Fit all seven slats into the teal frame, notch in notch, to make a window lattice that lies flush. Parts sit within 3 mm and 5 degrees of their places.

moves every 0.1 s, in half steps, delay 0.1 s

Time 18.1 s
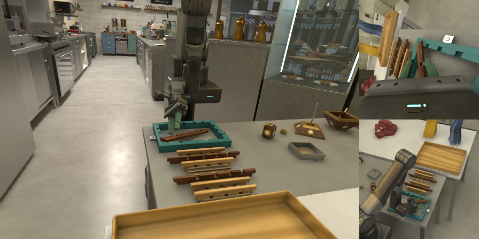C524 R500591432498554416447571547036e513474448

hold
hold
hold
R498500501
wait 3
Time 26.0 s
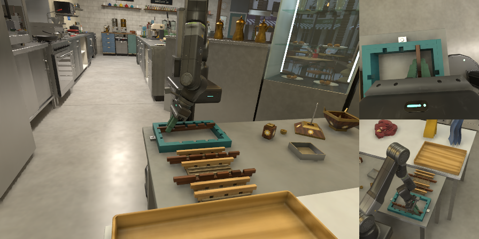C524 R492600450453588490476498597009e515454462

R501506502
R501504502
R501504502500500500500
hold
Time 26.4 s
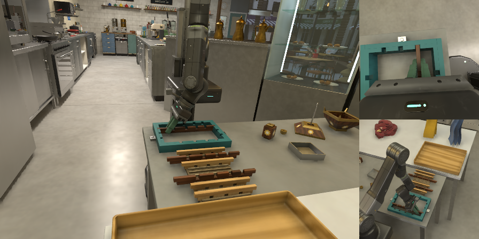C524 R492601450451586489476499597009e517455460

hold
R501504502500500500514
hold
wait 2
R501492502
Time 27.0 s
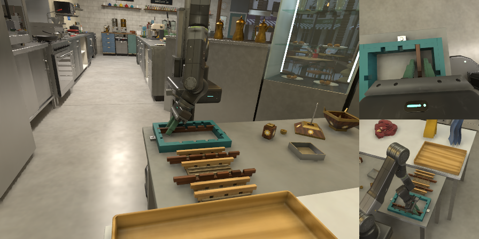C524 R492601450451586489476498597023e517456459

R501480502
R501462502
R501448502
R507444496
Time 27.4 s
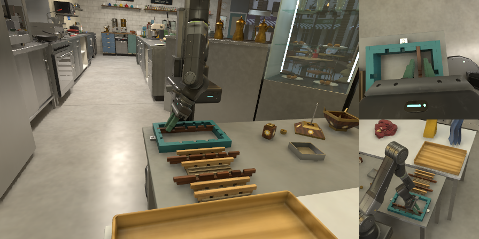C524 R492596450451586489476498597023e517452463

R517452482499500503500
R531464462499500504500
R546472444498500507500
R555478433496500508500
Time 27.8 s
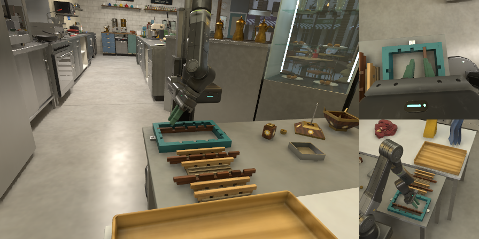C524 R497587444449585489476498597023e519445470

R558486429496500508500
R558492429498500507500
R558496429498500507500
R558496429496500508500
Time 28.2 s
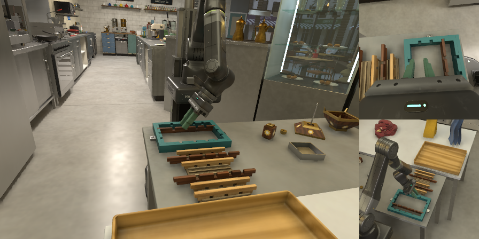C524 R509584428444582487476498597023e529447467

R558498429496500508500
R558502429496498508500
R556508430496498508500
R552514436496500508500
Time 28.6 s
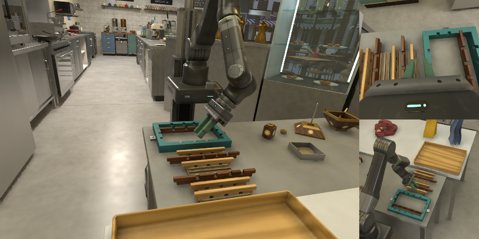C524 R522584412439578485476499597023e539454462

R543520445496500508500
R529518462
R515512482
R506506494
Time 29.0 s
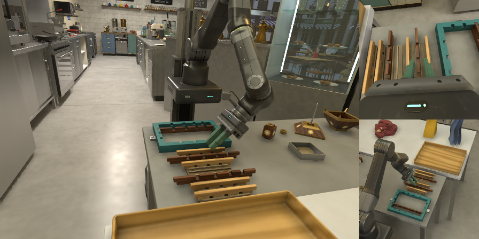C524 R530588402436575484476500597023e546463456

hold
hold
hold
R499512503
R499524503
